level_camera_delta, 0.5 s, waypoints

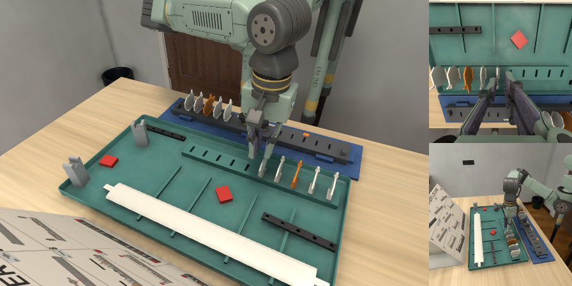R 88 376 399, 0 100 1, -89 -1 45, 15. Base. Camera 468, -2 67 74, 100 2 0

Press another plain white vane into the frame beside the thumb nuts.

R503512490499500500500 B500500500
